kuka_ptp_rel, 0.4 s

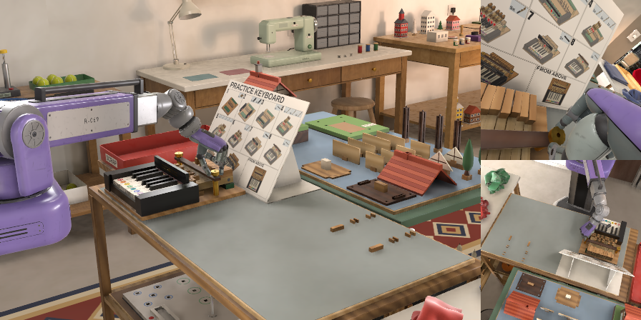R joints -32 83 67 -33 -65 68, 619 255 95, 0 2 -100, 90 -44 -1, 2, tips 14 31 122, 16 64 123, 7 32 70, -8 28 64, -17 31 56. Torso joints 687. Base. Camera -85 -1384 714, 41 86 -31, 90 -44 -4

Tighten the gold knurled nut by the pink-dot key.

PTP_REL {A1 -1.48, A2 1.07, A3 88.1, A4 1.07, A5 -29.83, A6 39.26}
GRIP(0.0)
SET_thumb({thumb_x 1.3, thumb_y 0.9, thumb_z 0.1})
